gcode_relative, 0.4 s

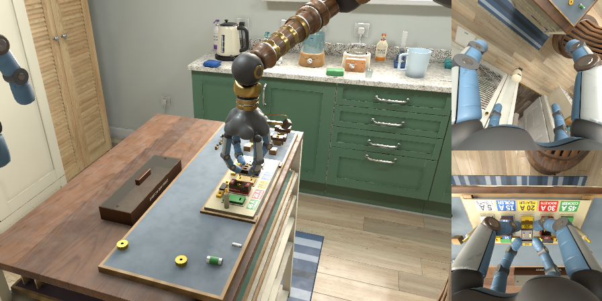R 532 -181 90, 0 0 -100, 58 82 0, 37, tips 0 -28 178, 29 0 178, 1 29 177, -28 0 178. L 522 553 511, 0 0 -100, 0 -100 0, 195, tips 0 110 179, 110 0 179, 0 -110 179, -110 0 179. Base. Camera 92 719 664, 44 -77 -46, -87 -48 -2

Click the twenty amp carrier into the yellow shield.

T1 G91 G1 X0.2 Y0.2 Z-1.9 A0.0 B0.1 C-1.2 S21.5
T1 M100 (thumb) 1.0 0.8 0.2
T1 M100 (middle) -1.0 0.0 0.8
